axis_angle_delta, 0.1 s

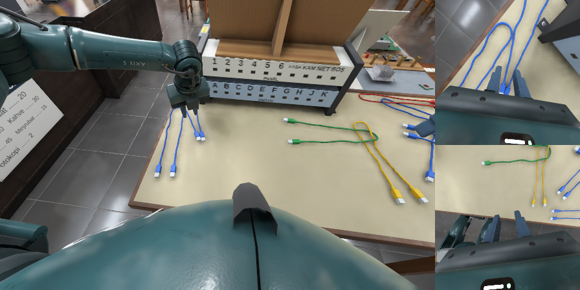R 354 -303 258, 16 6 -99, 33 -94 0, 30. L 543 163 60, 23 13 -96, 50 -87 0, 26. Base. Head 8 52. Camera 104 10 472, 61 9 -79, 14 -99 0

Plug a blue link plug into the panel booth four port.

left position: 0.7 0.4 -2.5; gripper: 1.6
base: 0.0 0.0 0.0
